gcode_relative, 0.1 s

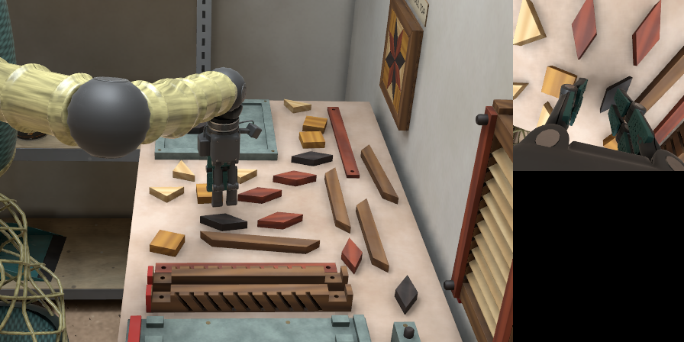R 612 -216 64, 0 1 -100, 7 -100 -1, 48. Base. Camera 407 -1704 1005, 16 85 -51, 99 -16 4

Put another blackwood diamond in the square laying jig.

G91 G1 X-0.4 Y-10.9 Z-3.6 A-0.2 B0.0 C0.6 S48.0
